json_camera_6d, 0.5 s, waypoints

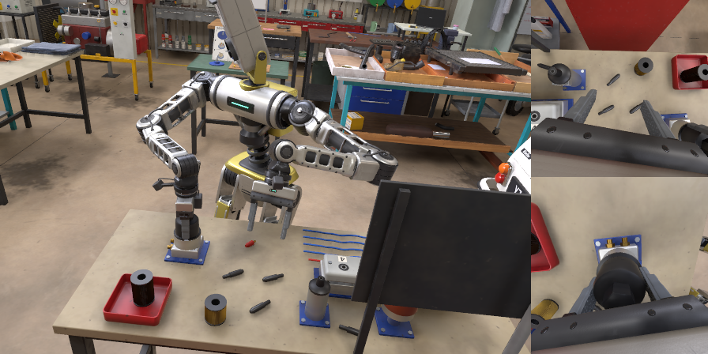R -237 151 1186, -7 87 48, -6 -48 87, 69. L 4 138 1013, -20 98 7, -95 -21 22, 78. Base. Camera 822, 7 -87 -49
{"right": {"position": [-0.237, 0.151, 1.186], "rotation": [-0.996, -0.036, -0.087, -0.059, -0.485, 0.873], "gripper": 0.069}, "left": {"position": [0.004, 0.138, 1.013], "rotation": [-0.231, 0.020, -0.973, -0.953, -0.206, 0.222], "gripper": 0.078}, "base": [0.000, 0.000, 0.000]}

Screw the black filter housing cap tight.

{"right": {"position": [-0.237, 0.152, 1.186], "rotation": [-0.879, -0.292, 0.377, 0.470, -0.400, 0.787], "gripper": 0.059}, "left": {"position": [0.004, 0.138, 1.013], "rotation": [-0.231, 0.021, -0.973, -0.953, -0.206, 0.222], "gripper": 0.078}, "base": [0.000, 0.000, 0.000]}
